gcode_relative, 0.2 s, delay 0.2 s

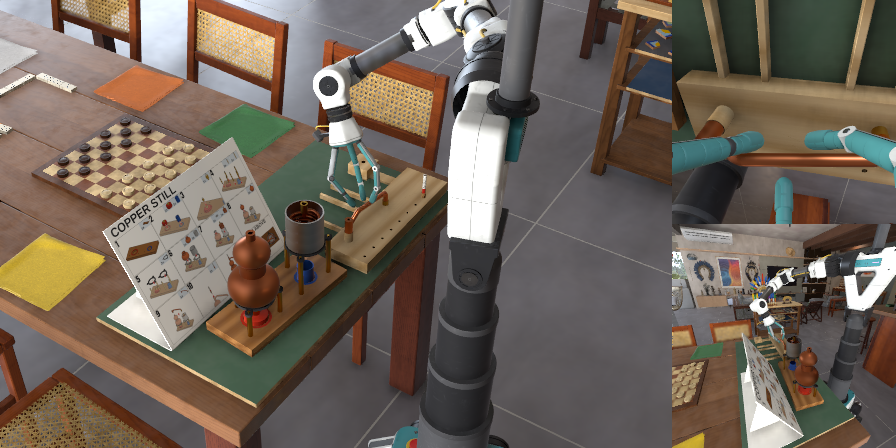R 323 -375 109, -35 29 -89, -70 -71 5, 40, tips 0 -26 200, 23 13 199, -23 13 200. Base. Camera -121 1396 1496, 22 -75 -63, -96 -28 0

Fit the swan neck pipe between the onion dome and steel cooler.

G91 G1 X0.2 Y0.1 Z-1.0 A0.0 B0.0 C0.0 S24.5
M100 (thumb) 0.0 3.5 0.0
M100 (index) -2.5 -1.4 0.0
M100 (middle) 2.7 -1.9 0.0
